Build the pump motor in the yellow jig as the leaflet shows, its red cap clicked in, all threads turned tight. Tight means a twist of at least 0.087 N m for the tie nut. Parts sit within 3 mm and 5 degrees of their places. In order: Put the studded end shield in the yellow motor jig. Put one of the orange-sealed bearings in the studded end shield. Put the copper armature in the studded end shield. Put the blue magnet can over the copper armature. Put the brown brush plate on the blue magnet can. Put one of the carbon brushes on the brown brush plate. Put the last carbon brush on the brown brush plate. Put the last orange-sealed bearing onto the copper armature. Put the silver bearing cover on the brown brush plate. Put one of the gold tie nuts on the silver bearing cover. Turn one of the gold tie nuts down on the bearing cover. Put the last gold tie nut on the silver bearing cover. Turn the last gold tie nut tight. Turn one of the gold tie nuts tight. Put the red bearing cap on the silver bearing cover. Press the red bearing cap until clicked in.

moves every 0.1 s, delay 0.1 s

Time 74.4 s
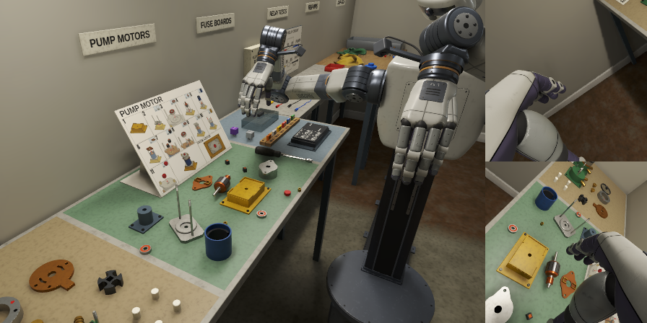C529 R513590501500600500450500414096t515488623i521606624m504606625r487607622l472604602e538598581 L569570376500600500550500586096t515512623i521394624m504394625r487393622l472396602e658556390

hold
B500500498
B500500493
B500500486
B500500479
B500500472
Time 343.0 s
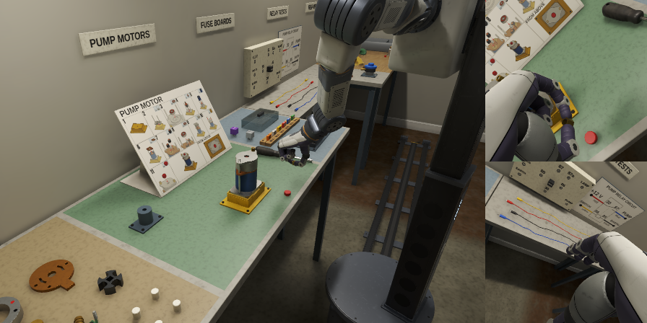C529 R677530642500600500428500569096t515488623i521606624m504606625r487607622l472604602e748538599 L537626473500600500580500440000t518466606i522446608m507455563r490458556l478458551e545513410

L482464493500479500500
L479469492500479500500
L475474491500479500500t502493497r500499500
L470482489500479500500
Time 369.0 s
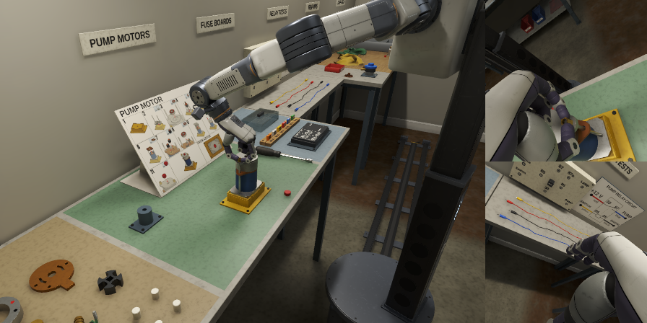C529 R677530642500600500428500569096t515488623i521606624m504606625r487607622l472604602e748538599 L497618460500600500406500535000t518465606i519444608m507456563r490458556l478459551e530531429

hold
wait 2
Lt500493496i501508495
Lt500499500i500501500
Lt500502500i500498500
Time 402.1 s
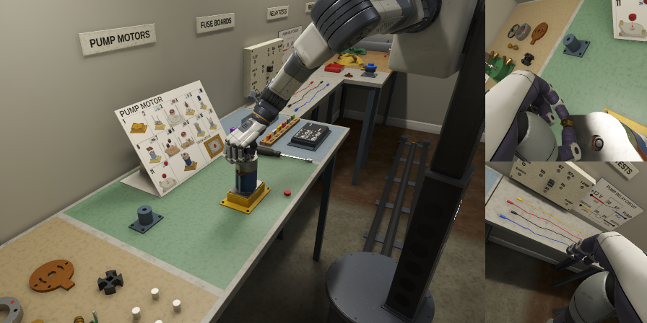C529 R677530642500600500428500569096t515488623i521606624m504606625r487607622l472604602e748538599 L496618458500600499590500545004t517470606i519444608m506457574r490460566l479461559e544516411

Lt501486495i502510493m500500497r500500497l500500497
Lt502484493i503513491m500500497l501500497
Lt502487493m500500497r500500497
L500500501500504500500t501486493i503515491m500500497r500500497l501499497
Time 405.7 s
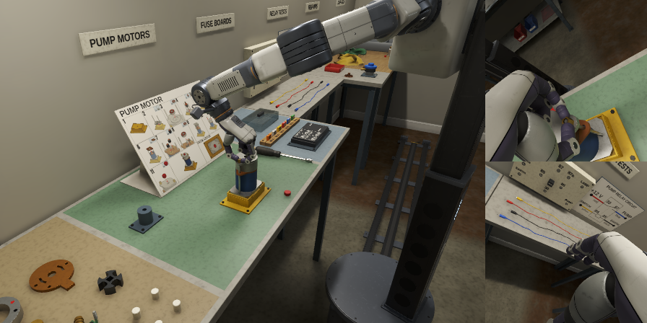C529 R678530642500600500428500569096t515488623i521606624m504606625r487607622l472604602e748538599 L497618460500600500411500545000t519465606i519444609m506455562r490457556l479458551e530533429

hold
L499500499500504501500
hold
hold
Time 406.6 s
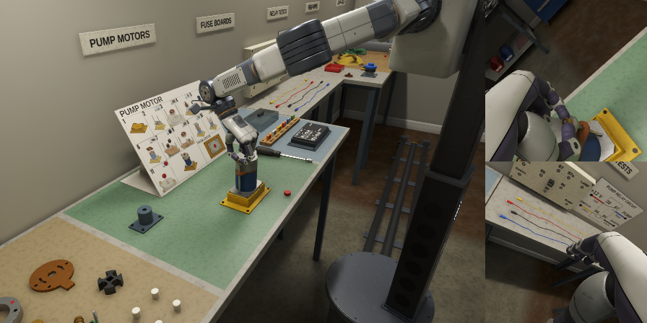C529 R677530642500600500428500569096t515488623i521606624m504606625r487607622l472604602e748538599 L497618460500600499422500562002t519465606i518443609m506455562r490457556l479458551e530533429

Lt499508501i499491499m500501504r500501502l500501502
Lt499504501m500501506r500500504l500502505
Lt499501500i499496499r500501504l500501504
Lm500500506r500502506
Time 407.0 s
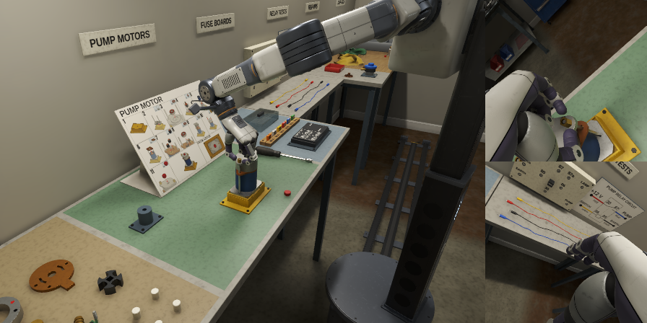C529 R677530642500600500428500569096t515488623i521606624m504606625r487607622l472604602e748538599 L497618460500600500422500562012t518472607i518435608m506456567r490457559l478460554e530533429

Lm500500506r500501504l500500502
hold
L500500500500495500500r500500502
L500500500500487500500m500500502r500500502l500500502
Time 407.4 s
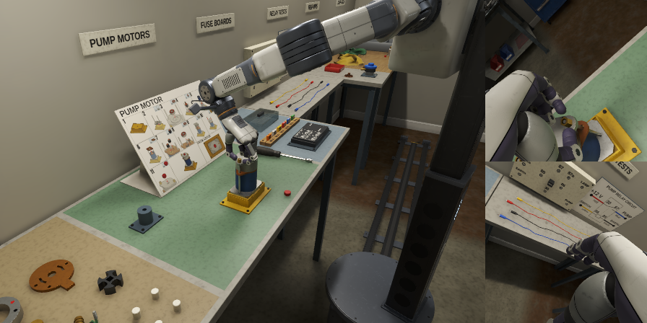C529 R677530642500600500428500569096t515488623i521606624m504606625r487607622l472604602e748538599 L497618460500600500421500562011t518471606i517435608m506456573r490459563l478460556e530533429

L500500501500475500500
L500500501500465500500r500501501
L499500501500459500500r500501501l501500501
L499500500501457500500
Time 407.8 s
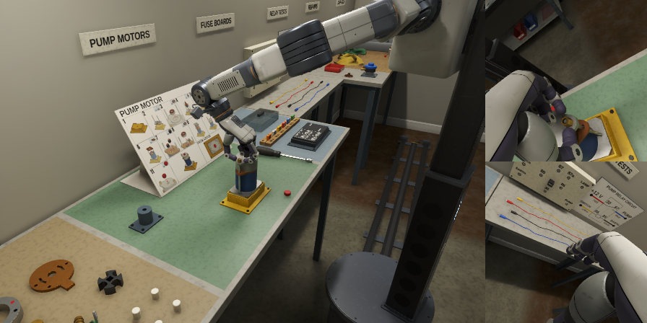C529 R677530642500600500428500569096t515488623i521606624m504606625r487607622l472604602e748538599 L497618460500600499405500532011t518471606i517435608m506456574r490459565l478460558e530533429

L499500500501456500500
L499500500501456500500l500501501
L498499500500463500500
L499500500500473500500
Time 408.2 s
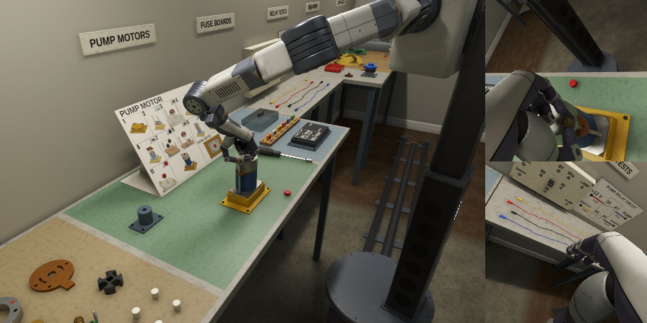C529 R677530642500600500428500569096t515488623i521606624m504606625r487607622l472604602e748538599 L497618460500600500403500475011t518471606i517435608m506456574r490460566l479461559e532531426

L500501500500484500500
L500501500
hold
hold
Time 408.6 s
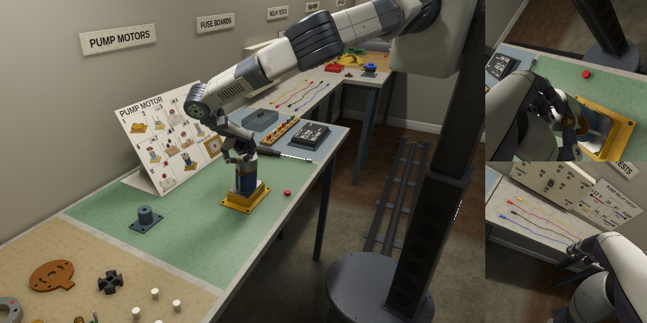C529 R677530642500600500428500569096t515488623i521606624m504606625r487607622l472604602e748538599 L496618460500600500410500457011t518471606i517435608m506456574r490460566l478461560e534529423

Lt500495500i501505500
hold
Li501505500
Li500505500
Li500505500
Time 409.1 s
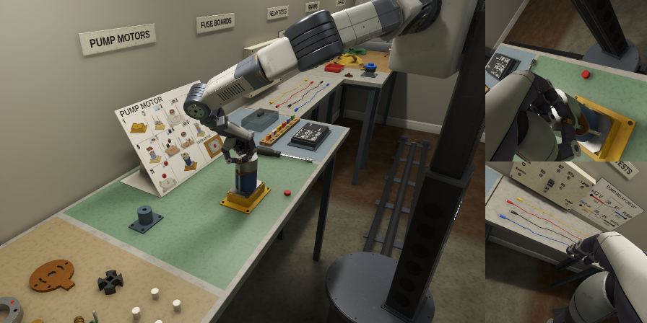C529 R677530642500600500428500569096t515488623i521606624m504606625r487607622l472604602e748538599 L496618460500600500410500457004t518466606i518440608m506456574r490460566l478461560e534529423

Lt499499500i500505500
Lt499503500
Lt500495497i501506496m500500499r500500499l501500499
Lt502486492i503513490m500500497r500500497l501499498
Lt503478486i505520484l501500497
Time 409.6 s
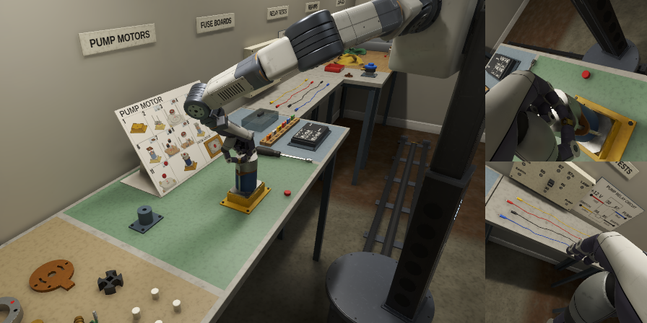C529 R677530642500600500428500569096t515488623i521606624m504606625r487607622l472604602e748538599 L496618460500600500410500457001t518466605i519444608m506456574r490460565l479461559e534529423

Lt503479487m500500497r500500497
Lt503478486i505522484m500500497r500500497l500500498
L501500500500503500500m500500497r500500497l501500498
L501500500500513500500m500500497r500500497l501499498
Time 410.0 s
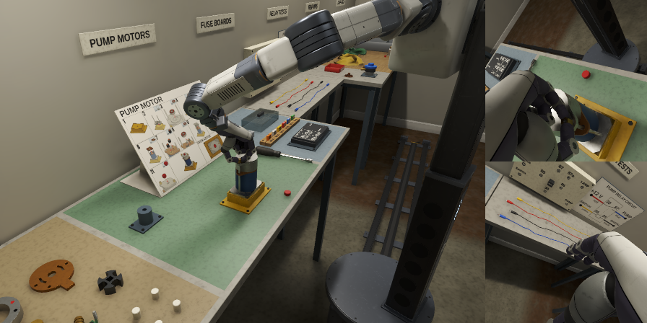C529 R677530642500600500428500569096t515488623i521606624m504606625r487607622l472604602e748538599 L496618460500600500410500457000t518464606i519444608m506456570r490460562l479461556e534529423

L501500500500523500500m500500497r500500497l500499498
L501501500500530500500
L501501499500530500500i505522482m500500497r500499497l500500498
L501501499500526500500
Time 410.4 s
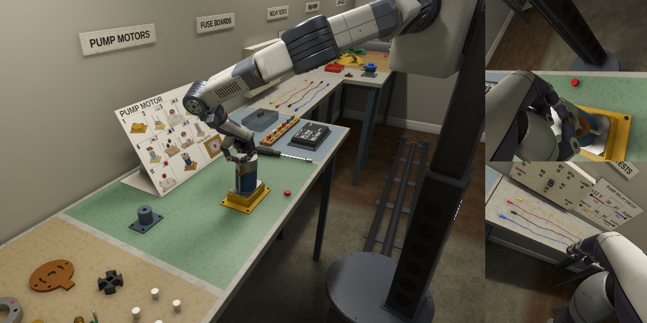C529 R677530642500600500428500569096t515488623i521606624m504606625r487607622l472604602e748538599 L497618460500600500401500484000t519465606i518444609m507456567r490460559l479460554e532531425

L501501499500520500500m500500497l500499498
L501501498500512500500
L500501498m500499498r499499499
hold
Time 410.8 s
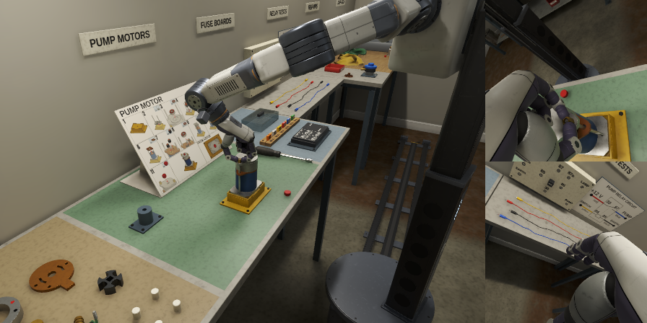C529 R677530642500600500428500569096t515488623i521606624m504606625r487607622l472604602e748538599 L497618460500600500400500507000t521465606i518444609m507456564r491459557l478459552e531533427

hold
Lt499484490i503516489r500499500
Lt500496498i501504498r501500500
Lt500502500i500499500
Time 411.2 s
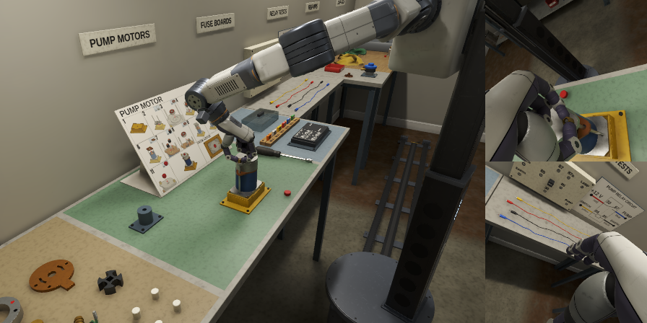C529 R677530642500600500428500569096t515488623i521606624m504606625r487607622l472604602e748538599 L497618460500600500400500508000t521465606i519444609m507455563r490458556l478459552e531533428

Lt500504500i499496500r500501500
L500500499t500507500i499492499m500501502r500501501l500500501
Lt498508502i498491499m500501505r499501504
Lt498503500i499494499m500502507l500502505
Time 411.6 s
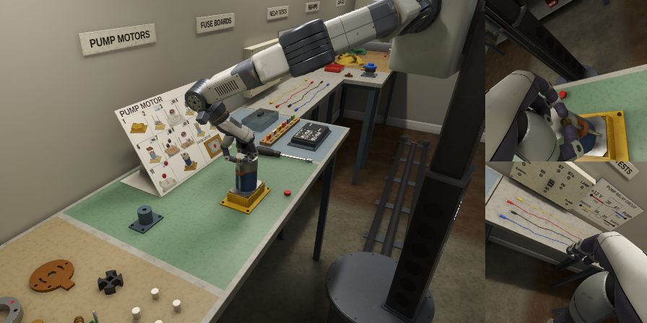C529 R677530642500600500428500569096t515488623i521606624m504606625r487607622l472604602e748538599 L497618460500600500400500508008t521470606i518438608m507456564r491459557l478459552e531533427

Lt498500500i500498500m500501507r500500507l500501503
Lt498498499i500501500m500500506r500500505
Lr500500504l500500502
L500500500500498500500m500500503r500500502
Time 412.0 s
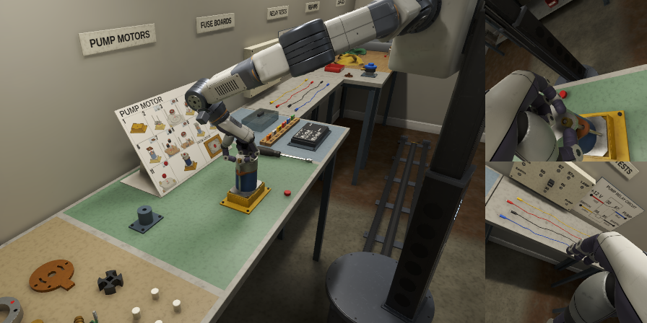C529 R677530642500600500428500569096t515488623i521606624m504606625r487607622l472604602e748538599 L497618460500600500400500508011t518471606i517435608m507457572r490460564l478460555e531533427

L500500500500491500500r500500502
L499500500500481500500l501500502
L499500500500469500500
L499500500500462500500
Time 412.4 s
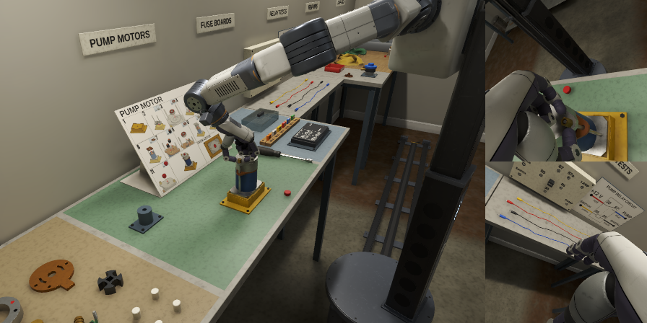C529 R677530642500600500428500569096t515488623i521606624m504606625r487607622l472604602e748538599 L497618460500600500400500492010t517471606i517435608m507457574r490460566l478460558e532532427

L499499500500458500500l500500501
L499499500500457500500
L499499500501456501500
L499500500501459501500l500501501
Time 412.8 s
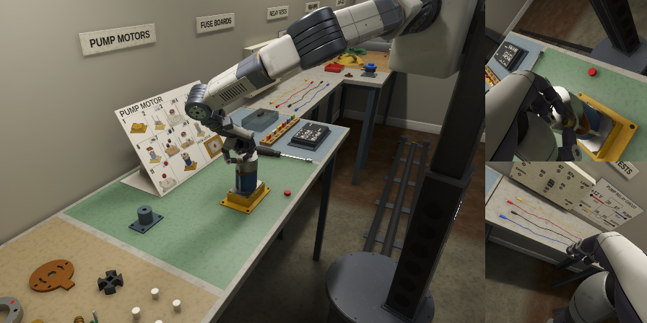C529 R677530642500600500428500569096t515488623i521606624m504606625r487607622l472604602e748538599 L496618460500600499419500441010t517471606i517435608m507457574r490460566l478460559e535527422

L499500499500467500500
L499501499500478500500
L499501500500489500500
hold
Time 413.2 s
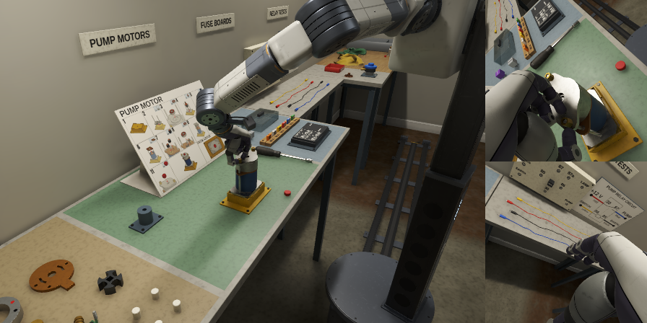C529 R678530642500600500428500569096t515488623i521606624m504606625r487607622l472604602e748538599 L496618460500600499448500414010t517471606i517435608m507457574r490460566l478461560e538520417

hold
hold
L501500499501492500500
L501500499501484500500
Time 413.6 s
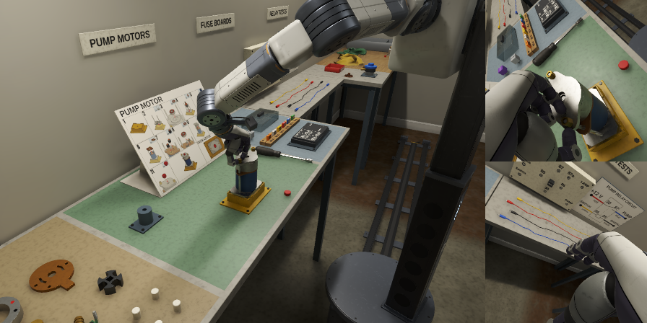C529 R677530642500600500428500569096t515488623i521606624m504606625r487607622l472604602e748538599 L496618460500600500450500413010t517471606i517435608m507457574r490460566l478461560e538519417

L501500498500477500500
L500500499500475500500
L500500499500476500500
L500500499500480500500
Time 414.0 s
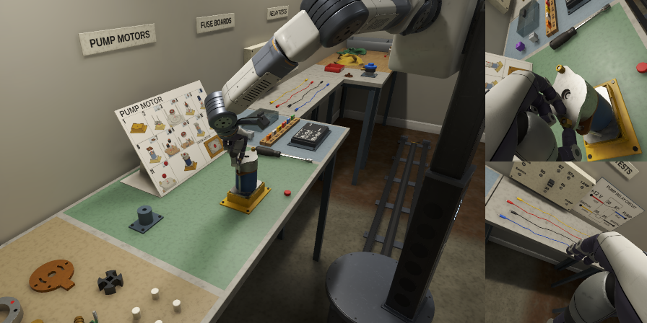C529 R677530642500600500428500569096t515488623i521606624m504606625r487607622l472604602e748538599 L496618459500600500477500403010t517471606i517435608m507457574r490460566l478461560e540514415

L500500500500488500500
hold
hold
hold
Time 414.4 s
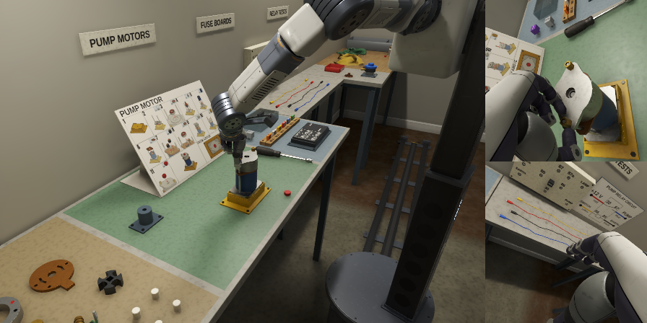C529 R677530642500600500428500569096t515488623i521606624m504606625r487607622l472604602e748538599 L496618459500600500492500400010t517471606i517435608m507457574r490460566l478461560e541511414

Lt500495500i501505500
hold
Li501505500
Li500505500
Lt500499500i500505500
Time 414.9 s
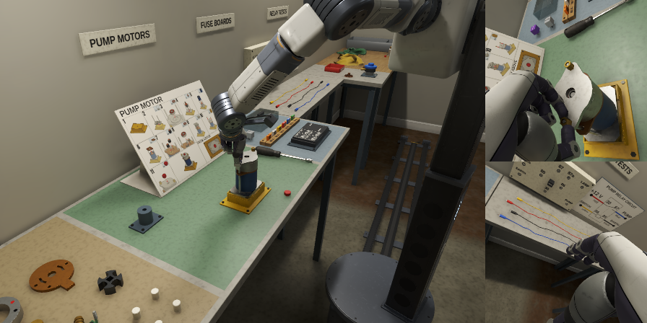C529 R677530642500600500428500569096t515488623i521606624m504606625r487607622l472604602e748538599 L496618459500600500491500400003t517466606i518440608m507457574r490460566l478461560e541511414

Lt500499500i500505500
Lt500501500i500501500
Lt501493496i502508495m500499499r500500498l501499499
Lt502484490i503516489m500500497r500500497l501500497
Lt503478485i505521483
L500500499500501500500t503479486i504520484m500500497r500500497l501500497
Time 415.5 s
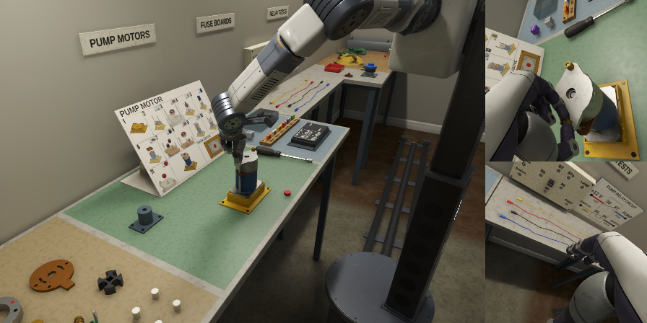C529 R677530642500600500428500569096t515488623i521606624m504606625r487607622l472604602e748538599 L496618460500600500491500400000t518465606i519444608m507456573r490460565l479461559e541511414

L500500499500507500500t503477485i504522483m500500497r500500497l501500497
L500500500500516501500m500500497
L500500500500524501500t503478485m500500497r500500497l500500498
L501500501500528500500m500500497r500500497l500500498
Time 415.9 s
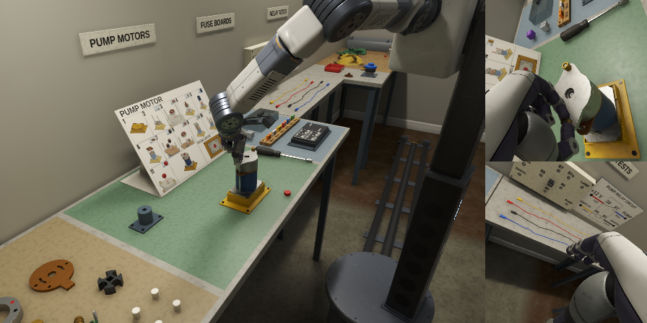C529 R678530642500600500428500569096t515488623i521606624m504606625r487607622l472604602e748538599 L496618460500600500482500402000t518464606i519444608m507457569r490460561l479461555e540512415

L501500501499530500500
L501500501499530500500m500500497r500499498l500499498
L501501500499526500500
L501501500500521499500
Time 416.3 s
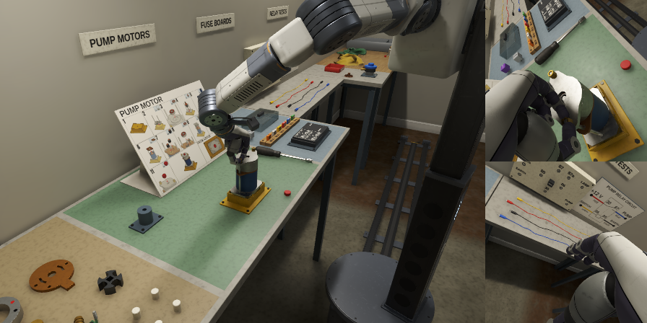C529 R677530642500600500428500569096t515488623i521606624m504606625r487607622l472604602e748538599 L496618460499600500448500415000t520464606i518444609m507457566r491460558l479461553e538519417

L502501499500513500500m500499498r499499499l500499499
L502501499500506500500
hold
L501501499i506523481m500499499r500499499l500499499
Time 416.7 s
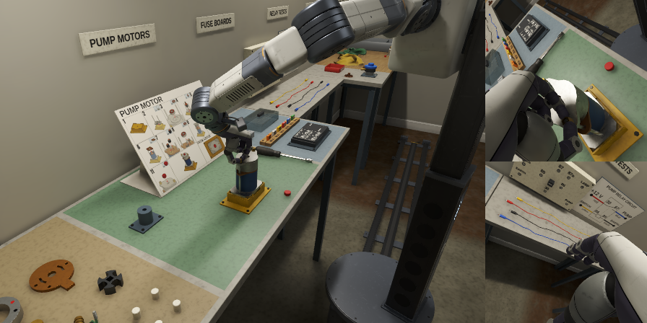C529 R677530642500600500428500569096t515488623i521606624m504606625r487607622l472604602e748538599 L496618460500600500432500427000t522465606i518444609m507456563r490459557l478459552e537523419

hold
Lt499488493i503513492
Lt500499500i500501500m500501501r500501501l500501501
Lt500502500i500498500
L501500499t500505500i499496500
Lt499508501i499490499m500500503r500500502l500500502
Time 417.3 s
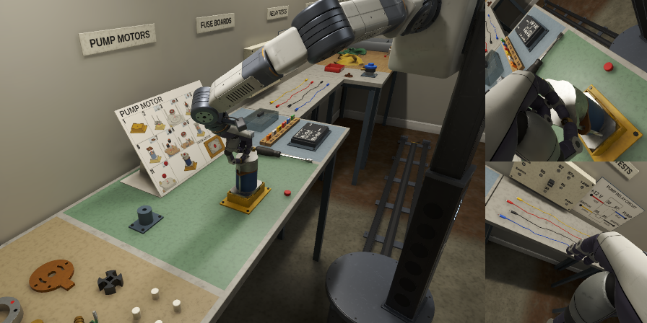C529 R677530642500600500428500569096t515488623i521606624m504606625r487607622l472604602e748538599 L496618460500600500432500427001t522465607i518443609m507456563r490459557l478459552e537523419

Lt497507501m500500506r500500504l501502503
Lt497502500i500495499m500501507r500501503l501501505
Lt497499499i500500499m500501507r500500502
Li500501500r500500502l500500503
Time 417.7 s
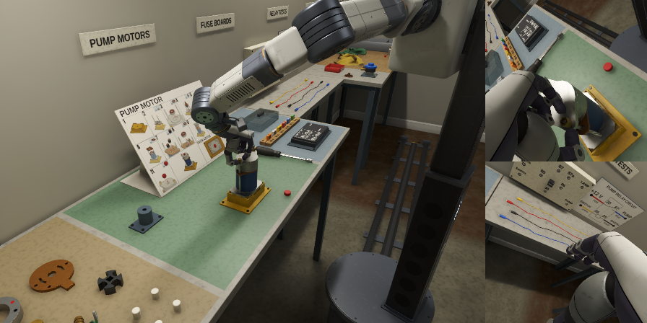C529 R677530642500600500428500569096t515488623i521606624m504606625r487607622l472604602e748538599 L496618460500600500432500427013t519473607i517434608m507456569r490459560l478461555e537523419

Li500501500m499500503r500500502
L500500500500498500500r500500502l500500502
L500500500500494500500r500500502
L500501500500493500500r500500502
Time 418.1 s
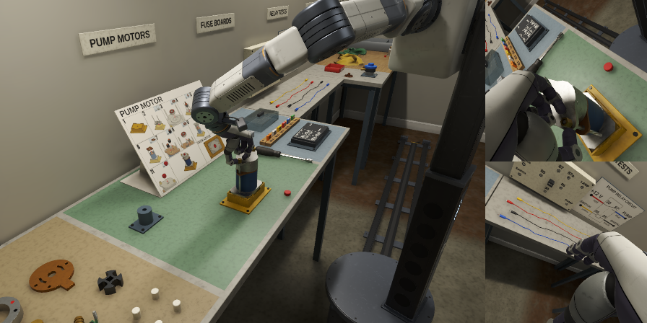C529 R677530642500600500428500569096t515488623i521606624m504606625r487607622l472604602e748538599 L496618460500600500432500426010t518471606i518435608m506457573r490460563l478461558e537523419

Lr500500502l501500501
Lr500500502
hold
Lm500499501
L500498500t500501500i500499500
